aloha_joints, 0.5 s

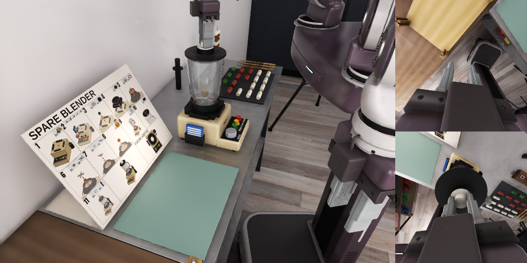R joints -8 7 30 103 0 39 -9, 397 -142 343, 1 0 -100, 28 -96 0, 28. L joints 62 7 33 109 0 32 -51, 207 468 310, 0 -1 -100, 20 -98 1, 32. Torso joints 825. Base. Camera 410 730 632, 1 -81 -58, -100 -1 -1
[1.080, 0.122, 0.567, 1.907, 0.002, 0.553, -0.883, 0.35, -0.132, 0.116, 0.531, 1.806, 0.004, 0.679, -0.153, 0.30, 0.825, 0.000, 0.000, 0.000]

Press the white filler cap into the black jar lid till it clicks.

[1.078, 0.119, 0.564, 1.906, 0.001, 0.560, -0.881, 0.35, -0.135, 0.117, 0.535, 1.810, 0.003, 0.675, -0.149, 0.00, 0.824, 0.000, 0.000, 0.000]
